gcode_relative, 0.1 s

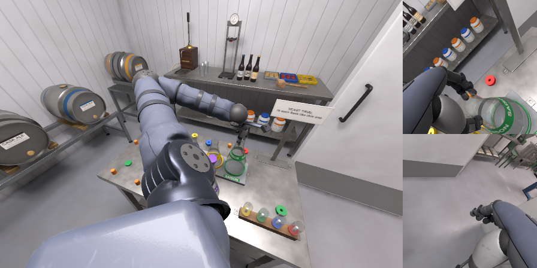R 516 -82 444, 0 0 -100, 100 0 0, 96, tips 15 -12 123, 21 106 124, 4 106 125, -13 107 122, -28 104 102. L 384 484 245, 0 0 -100, -76 -65 0, 34, tips 15 -22 124, 24 -70 125, 6 -72 125, -10 -42 56, -22 -41 51. Head 75 41. Camera 73 82 693, 20 73 -66, 96 -27 0

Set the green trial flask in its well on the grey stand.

T2 G91 G1 X0.4 Y-1.4 Z-9.2 A0.0 B0.0 C0.0 S19.0
